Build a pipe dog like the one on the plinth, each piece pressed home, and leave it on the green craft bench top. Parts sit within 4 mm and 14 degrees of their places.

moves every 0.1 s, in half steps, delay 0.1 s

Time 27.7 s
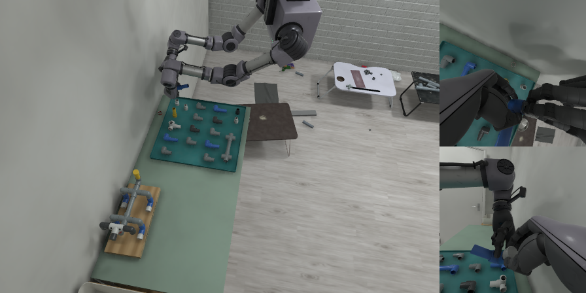C555 R442784568527575440447459426019t514529624i522562626m505563625r488543556l472540552e520760623 L445792560539551576551419528025t514473624i522434625m505432625r488457556l472460551e521750540

R507516488t509550470l500500499 L495486512t509451473
R509518486 L493482514t509453474i498529488m500531484
R509520486 L493482516t510453474m500530486l500499499
R509520488 L493482518
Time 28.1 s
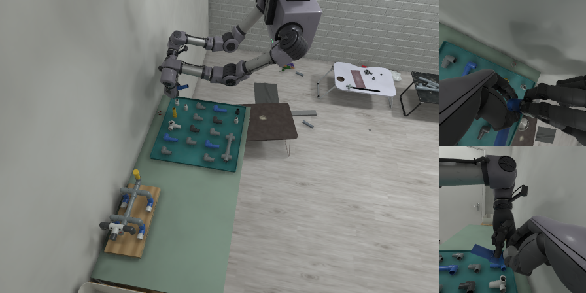C555 R442784567526575439447459426018t514530624i522563626m505563625r488542556l472540551e520760623 L445791561539552576550419529024t511470623i522433626m505429626r488457556l472460551e520749540

hold
L495484516504502502500
R511520489
hold
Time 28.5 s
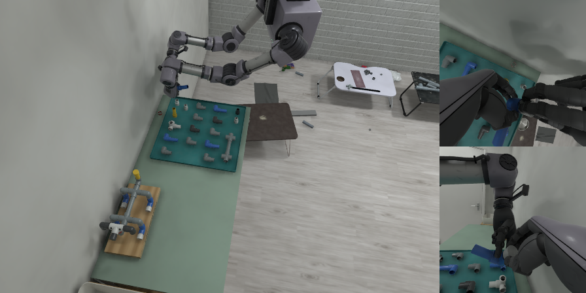C555 R442784567526575440447459426018t514530624i522563626m505563625r488542556l472540551e520760623 L445791561540552576550419530024t510468622i522432626m505427627r488457556l472459550e520749540

hold
R508516492 L495488512
R506514494 L495490510
R504508498 L498496504
R504502502 L500502500
R502498504 L502504496
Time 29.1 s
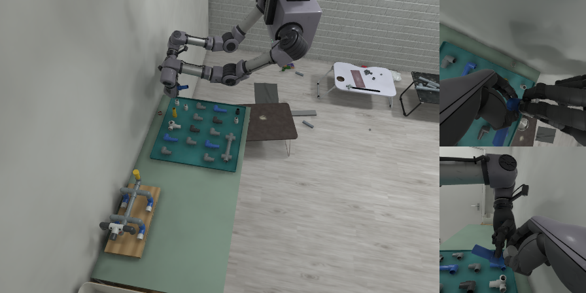C555 R442784568527575440447460426018t514530624i522563626m505564625r488542556l472540551e520760623 L445791561539552576551419529024t511469623i522432626m505428627r488457556l472459550e520749540

R500496504 L502506494
R498496504
Lt509453473m500529486r500500499
hold
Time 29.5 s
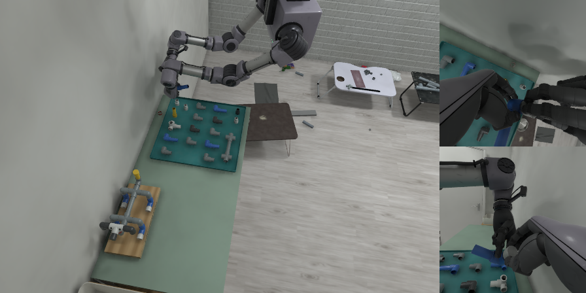C555 R443784568527575440446460426018t514530624i522563626m505564625r488542556l472540551e520760623 L445792561539551576552419528024t512472623i522434626m505430627r488457556l472459550e521750540

hold
Rt504528489i499484494m500486494 Lt507458478i498525490m500525488
R498498502t499500500i500499500m500499500 L500502498t506465484i498521492m500522491
Rt500499500i500501500m500501500 Lt504471489i499517494m500518493
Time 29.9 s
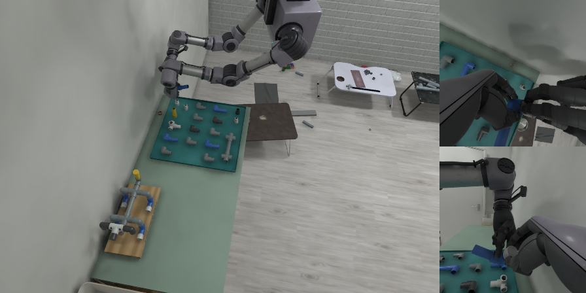C555 R443784568527575440447460426019t514529624i522563626m505564625r488542556l472540551e520760623 L445792561539551576551419528025t512472623i522434626m505430626r488457555l472459550e521750540

L500500500t504474491i499515495m500516494
R498496504t500501500i500501500m500501500 Lt503477492i499513496m500514495
R498494508t500500499 L500498500t503478493i499512496m500513495
R495488518502502500500t500496499i500504499m500505499 Lt503479494i499511497m500512496
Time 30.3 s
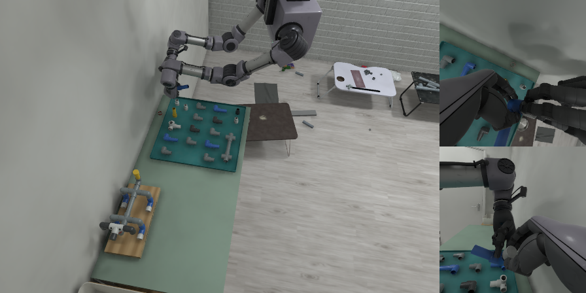C555 R442784568527575440447460426024t514527624i522566627m505566626r488542556l472540551e520760623 L445792561539551576551419528026t511473624i522434626m505430627r488457555l472459550e521750540

R490488530504504500500t501493499i501508498m500508499r500498505l500499504 Lt502480494
R490498548508508500500t501491500i501511498m500510500r500497506l501497505 Lt502481494i499510497m500511496
R491512564512512501500t501491501i501511499m500511500r500498507l501498506 Lm500511497
R496534578516516501500t501491501i501509500m500511500r500500505l500499505 Lt503482495i499509498
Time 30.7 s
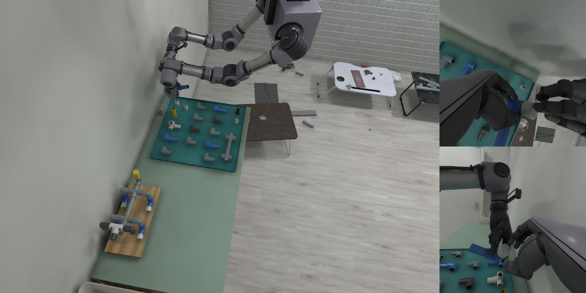C555 R440782575525577441444462426037t514521623i523573625m505573625r489541560l473539554e520761627 L445792561539551576551419528026t511473624i522434626m505430626r488457555l472459550e521750540

R500554584520522501500t500490501i501508501m500511500r500500504 Lm500510497
R510574585526526499500l500500502
R520588579528526499500m500503500l500500501
R532596572530528500500l500500501
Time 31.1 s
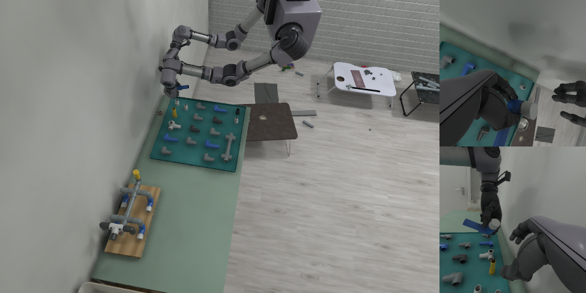C555 R440793593516585450433472431060t515510625i524584626m505586625r489540565l473538559e527766635 L445792561539551576551419528026t510473623i522434626m505430627r488457555l472459550e521750540

R541598564532528500500m500499500
R551598563532528500500t501500500
R559592563534526502500
R567586566536524504500
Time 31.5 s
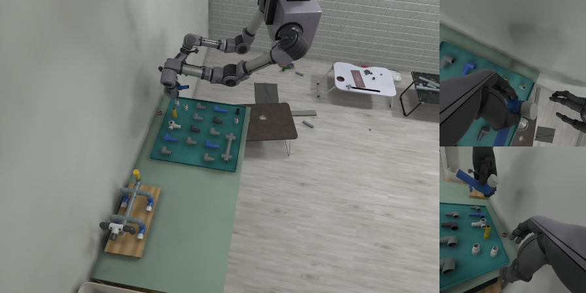C555 R448814608508594468420487442062t514508625i524585626m505586625r489540566l473538559e542774637 L445792561539551576551419528026t510473623i522434626m505430627r488457555l472459550e521750540

R569572562534522504500
R561556555530518504500
R550540545526514503500
R534524530518508503500 Lt502483495
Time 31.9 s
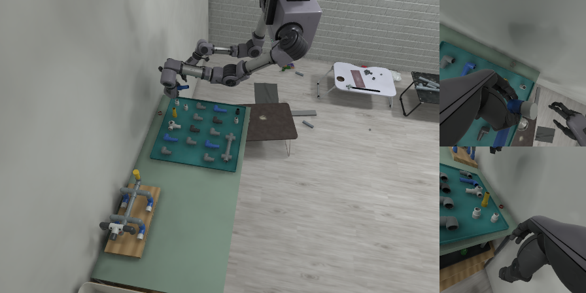C555 R462830623502600491411498454062t515508625i524585626m505586625r489540566l473538559e561779636 L445792561540551576551419528026t510473623i522434626m505430627r488457555l472459550e521750540

R523512519512504503500
R511506511
hold
hold
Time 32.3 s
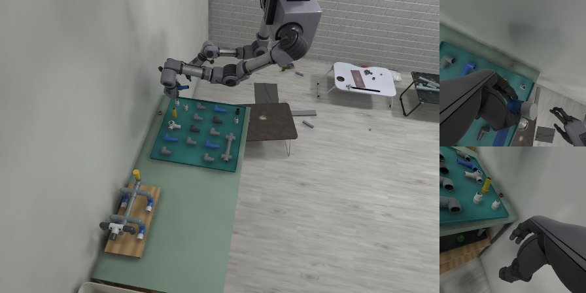C555 R467834628500600500410500457062t515508625i524585626m505586625r489540566l473538559e568780635 L445792561539551576551419528026t510473623i522434626m505430627r488457555l472459550e521750540

Li500508497
B500500501
B497506510
L500500500 B492516527
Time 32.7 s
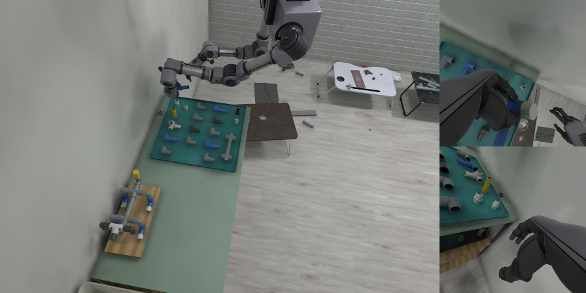C555 R467834628500600500410500457062t515508625i524585626m505585625r489540566l473538559e568780635 L445792560539551577551419528026t510473623i522434625m505430627r488457555l472459550e521750538

B487526545
B483533557
B481536560
B481535558
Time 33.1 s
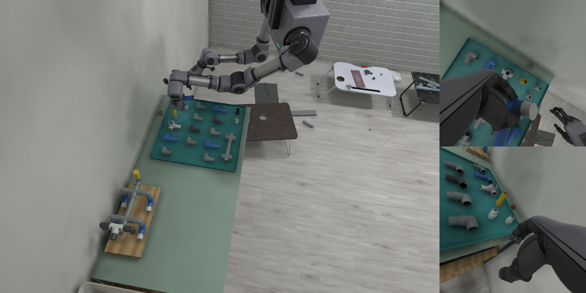C555 R469834604500600500415500447062t515508625i524585626m505586625r489540566l473538559e568780624 L454792535530551580548419534026t510473623i522434625m505430627r488457555l472459550e532750523

B485528547
B491518531
B497506512
hold
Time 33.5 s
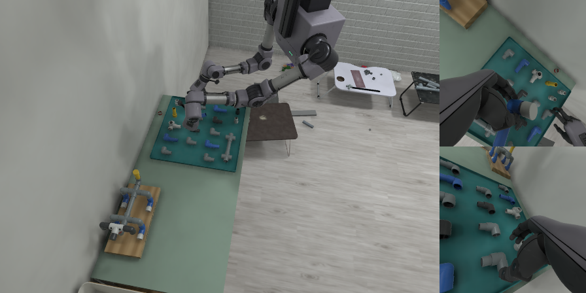C555 R476834575500600500424500436062t515508625i524585626m505586625r489540566l473538559e571780608 L471792504518551584542419540026t510473623i522434625m505430627r488457555l472459550e549750504

hold
hold
hold
hold
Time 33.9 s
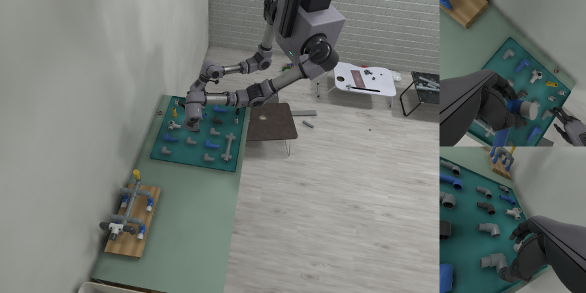C555 R475834576500600500424500435062t515508625i524585626m505586625r489540566l473538559e570780609 L471792505518551584542419540026t510473623i522434625m505430627r488457555l472459550e549750504

hold
hold
R500508500t500501500i500499500m500498500 Lt502481495i500508498
R500516500t500504500i500496500m500495500
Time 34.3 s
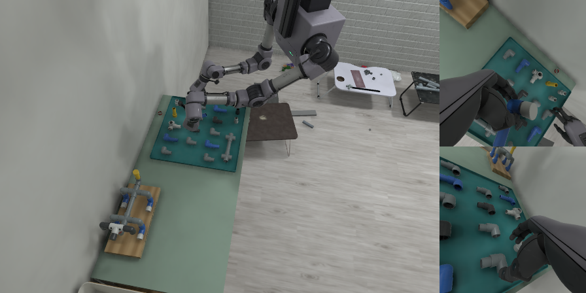C555 R475834575500600500424500435062t515508625i524585626m505585625r489540566l473538559e570780609 L471792505518551584542419540026t510473623i522434625m505430627r488457555l472459550e549750504

R502528501
R502540501500498500500t500504500i500496500m500495500
R502546501t500504500i500495500m500495500 Lt504481494i500509498
R500544500t500504500i500495500m500495500
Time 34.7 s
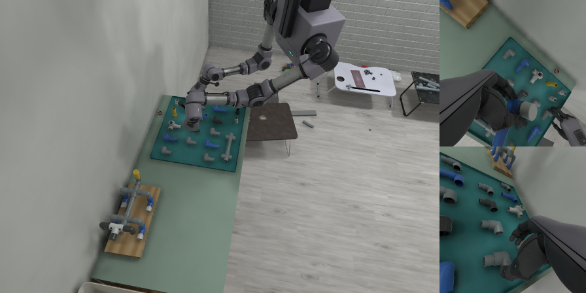C555 R475841575500600500424500435053t515512625i524581626m505580625r489540566l473538559e570780609 L471792505518551584542419540026t509473623i522434625m505429627r488457555l472459550e549750504

R500532500t500504500i500495500m500495500
R500520500t500504500i499494500m500495500
R502510501t500504500i499494500m500495500
Rt500504500i499494500m500495500
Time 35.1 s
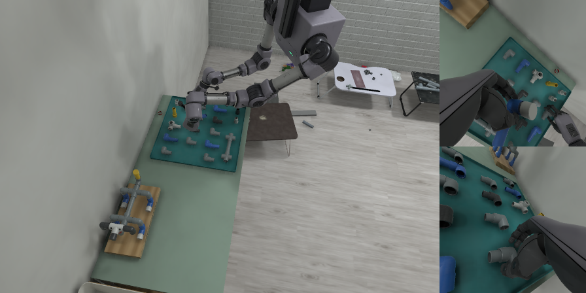C555 R475847575500600500424500435043t515516625i523575626m505574625r489540566l473538559e569780609 L471792505518551584542419540026t509472623i522434626m505429627r488457555l472459550e549750504

Rt500505500i499493500m500495500
Rt500505500i499493500m500495500
Rt500505500i499493500m500495500 L499500504502500501500
Rt500501500i499493500m500501500 L498500508506500502500
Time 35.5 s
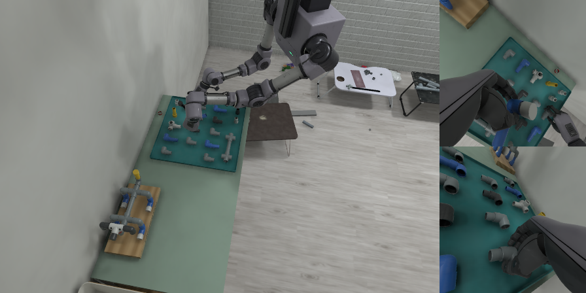C555 R475847576500600500424500435031t515521625i522566626m505568625r489540566l473538559e569780609 L471792505518551584542419540026t509472623i522434626m505429627r488457555l472459550e549750504

Rt500506499i500496499m500498499 L495500515513498504500
R500500500t501514497i500494498m500495498r500501498l500500498 L491498522519496506500
R500494500t501518496i500494497m500493498r500500497 L488494530525494508500
R498482499t501516496l500500497 L487492534530494510500
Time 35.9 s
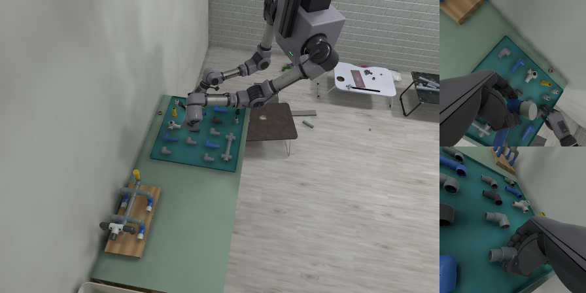C555 R475847575500600500424500435029t515522625i522564626m505568625r489540565l473538559e569780609 L470791508516544588544417534026t509472623i522434626m505429627r488457555l472459550e550750503

R498464499t501516497i499491498m500492498r500500497 L487488534532494512500
R501446498i499491498r500500497l500500498 L489486532532492511500
R504438489496494499500m500491497l500500498 L490482530533492509500
R510440476492486498500t501517496i499491497r500500497l500500498 L489480526533492509500t505481495
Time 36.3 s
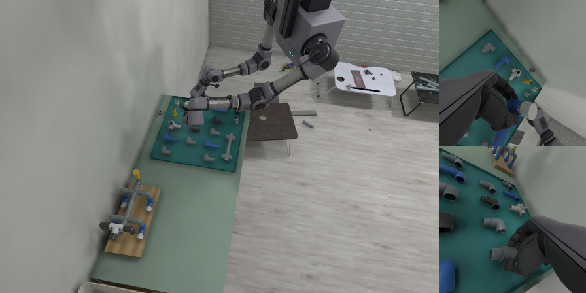C555 R475838575500600500425500434027t515523625i522564626m505567625r489540561l473538556e570780609 L466788517508521598550415514026t509472623i522434626m505429627r488457555l472459550e553754502

R516456457489472496500t501519495i499490497m500490497l500500498 L490476524533492509500
R522476440483462494500t502522494i499489496m500490496r500501497l500501498 L491474522533492509500
R527486423475454498500l500501498 L492472518532492506500
R532488414468448500500r500501498l500501498 L491470516534492507500
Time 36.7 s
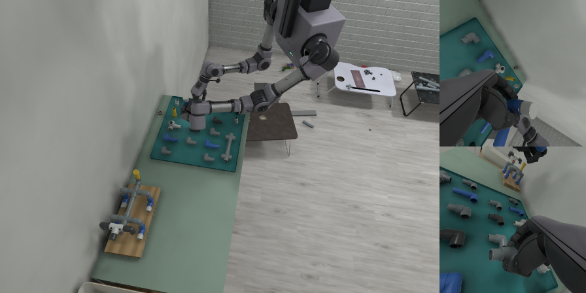C555 R479830564504599490441494420027t515523625i522563626m505567625r488541558l473538553e568780607 L464781522502497600555417497026t510473623i522433626m505429627r488457555l472459550e556756501

R535484412465448503500r500501499l500501498 L494468513534490507500
R531476418461452509500 L495466509532492504500
R530466419458454512500 L496464507532492504500
R529460423457456515500r500501499l500501499 L495464503532492504500
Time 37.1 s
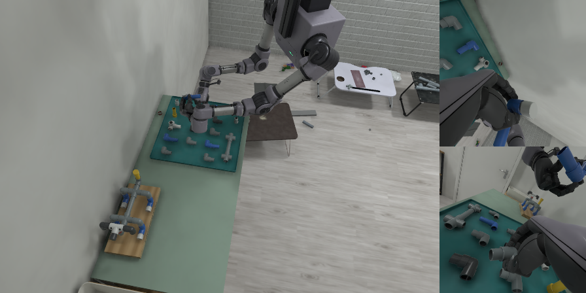C555 R486826547507595470471473408027t515523625i522563625m505567625r488542557l472539551e565779605 L462774524497476597559421482026t511473623i522433626m505429627r488457555l472459550e558758500

R530450428454460519500 L496464499534492505500
R526444433452464518500 L497464495535492503500
R524438440451468522500 L498464493533492502500
R520430444448472525500 L499462491533492502500
